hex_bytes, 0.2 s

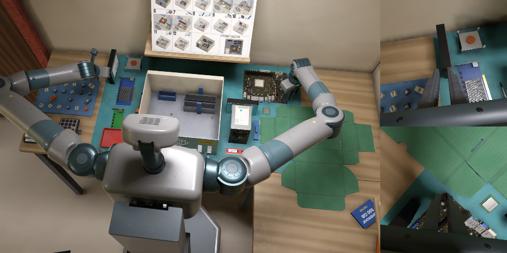R 460 1523 925, 0 100 -1, -88 -1 -48, 15. L -429 1422 1021, 7 82 57, 99 0 -11, 18. Base. Camera 2401, -1 89 45, 100 1 0

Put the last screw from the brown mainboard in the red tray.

7D27FF834800800800E24800800800800800800DC7800800800
